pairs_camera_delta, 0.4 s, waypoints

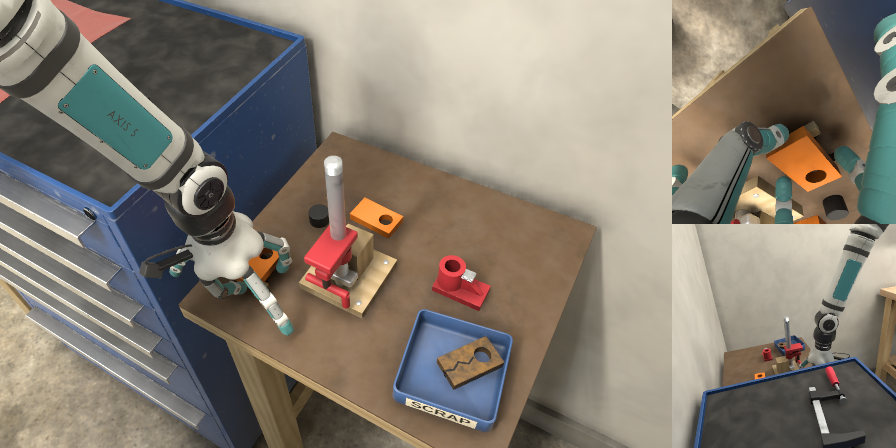R -139 87 856, 11 56 82, 50 -75 44, 70, tips 0 -6 146, 102 -33 137, 36 49 147, -36 49 147, -102 -33 137. Base. Camera 1504, -5 -65 -76

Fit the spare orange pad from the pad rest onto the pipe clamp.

position x=+0 y=+0 z=+0 rotation rx=+0.3 ry=-0.5 rz=-0.7 grip=-31 thumb thumb_x=+0 thumb_y=+0 thumb_z=+0 index index_x=+0 index_y=+0 index_z=+0 middle middle_x=-10 middle_y=-14 middle_z=+0 ring ring_x=+10 ring_y=-14 ring_z=+0 little little_x=+0 little_y=+0 little_z=+0 | base forward=+0 left=+0 turn_left=+0.0
